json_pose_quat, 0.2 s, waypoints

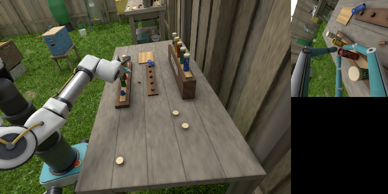R 524 145 901, 20 88 -43, -6 -43 -90, 20, tips 0 -14 197, 18 8 198, -16 6 199. Base. Camera 517 -665 1316, 11 77 -63, 96 -24 -12
{"arm": {"position": [0.524, 0.145, 0.901], "rotation": [0.528, -0.843, 0.079, -0.066], "gripper": 0.020, "thumb": [0.000, -0.014, 0.197], "index": [0.018, 0.008, 0.198], "middle": [-0.016, 0.006, 0.199]}, "base": [0.000, 0.000, 0.000]}

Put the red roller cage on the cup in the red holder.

{"arm": {"position": [0.524, 0.145, 0.898], "thumb": [0.000, -0.019, 0.199], "index": [0.016, 0.009, 0.199], "middle": [-0.015, 0.008, 0.198]}}
